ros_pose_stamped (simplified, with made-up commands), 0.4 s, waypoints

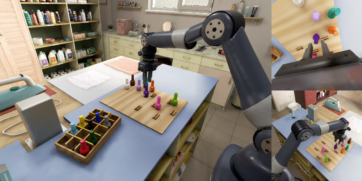R 622 -131 110, -1 0 -100, -8 -100 0, 30. Base. Camera 205 499 492, 53 -68 -51, -78 -63 2
pose: {position: {x: 0.6220, y: -0.1305, z: 0.1098}, orientation: {x: -0.999, y: 0.039, z: 0.004, w: 0.002}}
gripper: {position: 0.0305}
base: {forward: 0.0000, left: 0.0000, turn_left: 0.000}

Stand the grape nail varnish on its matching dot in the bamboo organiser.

pose: {position: {x: 0.6222, y: -0.1274, z: 0.0764}, orientation: {x: -0.999, y: 0.039, z: 0.000, w: 0.003}}
base: {forward: 0.0000, left: 0.0002, turn_left: 0.000}
